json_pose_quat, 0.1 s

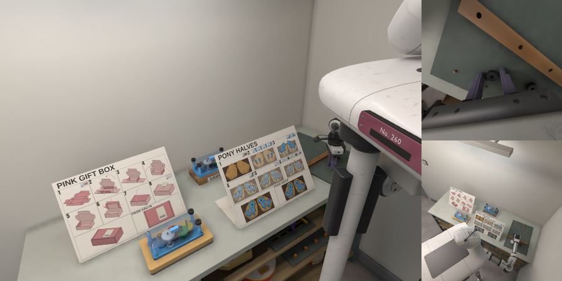R 699 -136 23, 0 0 -100, 98 -22 0, 35. Base. Camera -270 436 730, 89 2 -46, -3 -100 -9
{"arm": {"position": [0.699, -0.136, 0.023], "rotation": [0.001, 0.780, 0.626, 0.001], "gripper": 0.035}, "base": [0.000, 0.000, 0.000]}

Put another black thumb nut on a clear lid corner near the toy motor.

{"arm": {"gripper": 0.000}}
